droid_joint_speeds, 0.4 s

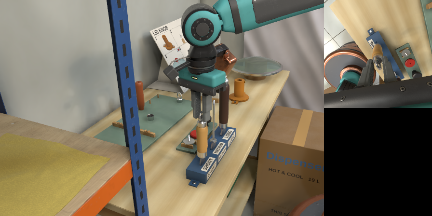R joints -44 -8 112 0 76 136, 422 349 180, 0 0 -100, 100 -3 0, 20. Camera -19 897 545, 66 -61 -44, -70 -71 -6

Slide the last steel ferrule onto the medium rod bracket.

[0.00, -0.01, -0.01, 0.00, 0.01, -0.01, 0.67]
